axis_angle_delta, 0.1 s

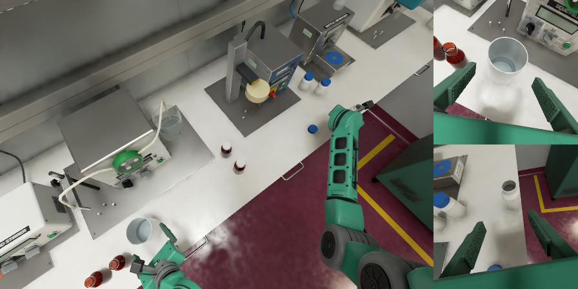R 286 -736 105, 10 -75 -65, -99 -14 1, 76. L 333 159 140, 71 19 -68, 27 -96 0, 104. Base. Camera 247 -34 822, 32 -23 -92, -58 -81 0

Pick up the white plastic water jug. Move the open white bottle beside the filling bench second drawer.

right position: -1.5 -4.3 -1.7; rotation: -0.16 -0.22 -0.96 3.6
left position: 0.0 0.0 0.0; rotation: 0.99 -0.16 -0.05 0.1
base: 0.0 0.0 0.0
